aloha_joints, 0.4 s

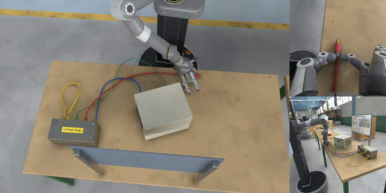R joints 37 73 37 132 -7 -9 -18, 386 204 859, 4 62 -78, 99 9 12, 3, tips 0 -16 158, 30 115 165, 0 11 161, -30 120 161. Torso joints 919. Base. Camera 1247 93 2408, -39 -10 -91, -19 98 -3
[0.653, 1.276, 0.648, 2.298, -0.115, -0.153, -0.306, 0.02, 0.000, -0.016, 0.158, 0.030, 0.115, 0.165, 0.000, 0.011, 0.161, -0.030, 0.120, 0.161, 0.919, 0.000, 0.000, 0.000]

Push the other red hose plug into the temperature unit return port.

[0.654, 1.271, 0.651, 2.301, -0.114, -0.151, -0.304, 0.00, 0.000, -0.011, 0.155, 0.030, 0.119, 0.162, 0.000, 0.001, 0.155, -0.030, 0.113, 0.167, 0.919, 0.000, 0.000, 0.000]
